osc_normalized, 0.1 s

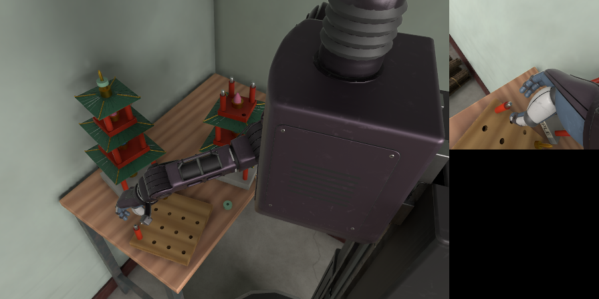R 458 -55 908, -1 0 -100, 100 5 -1, 39, tips 13 14 105, 20 65 105, 5 65 105, -8 34 55, -18 32 50. Base. Camera 69 319 1703, 23 -64 -74, -94 -33 0

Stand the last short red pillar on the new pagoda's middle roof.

[0.003, 0.001, -0.020, 0.000, 0.000, 0.000, 0.03, 0.000, 0.000, 0.000, 0.000, 0.000, 0.000, 0.000, 0.000, 0.000, 0.000, 0.000, 0.000, 0.000, 0.000, 0.000, 0.000, 0.000, 0.000]
